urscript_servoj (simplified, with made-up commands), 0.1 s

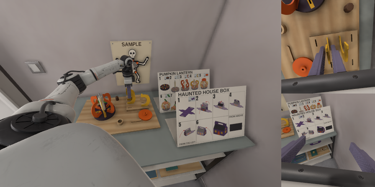R joints 78 104 -15 112 -47 88 7, 311 -353 512, 69 46 -57, 48 -87 -12, 128. L joints 57 72 -48 79 -102 99 149, 450 538 108, 0 0 -100, 56 83 0, 18. Torso joints 401. Base. Head 47 36. Camera 129 65 536, 55 60 -58, 74 -68 0
right: servoj([1.3645, 1.8235, -0.2663, 1.9555, -0.8260, 1.5443, 0.1186])
right: rq_move(0)
left: servoj([1.0004, 1.2482, -0.8332, 1.3717, -1.7819, 1.7213, 2.5932])
left: rq_move(220)
set_torso([0.401])
set_base([0.000, 0.000, 0.0000])
set_head([0.8275, 0.6244])

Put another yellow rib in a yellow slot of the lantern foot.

left: servoj([0.9889, 1.2521, -0.8347, 1.3729, -1.7798, 1.7072, 2.5920])
set_base([0.000, 0.000, 0.0001])
